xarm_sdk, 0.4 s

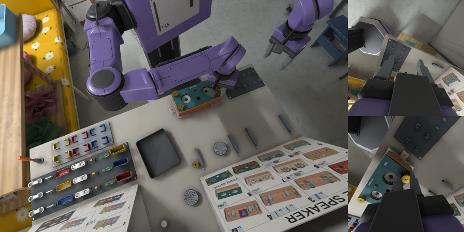R 424 -19 81, 1 0 -100, 79 61 1, 22. L 465 198 141, 0 0 -100, 100 5 0, 63. Base. Camera 643 -291 685, -36 11 -93, 54 83 -11
right.set_servo_cartesian([423.9, -18.7, 80.6, 179.6, 0.1, 127.5])
right.set_gripper_position(201)
left.set_servo_cartesian([465.3, 197.7, 141.0, -179.9, 0.0, 92.6])
left.set_gripper_position(569)
base.move(0.0, 0.0, 0.0)

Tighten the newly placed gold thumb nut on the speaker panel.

right.set_servo_cartesian([423.8, -19.6, 80.5, 180.1, 0.0, 60.0])
right.set_gripper_position(1)
left.set_servo_cartesian([465.6, 197.9, 141.3, -179.9, 0.0, 92.6])
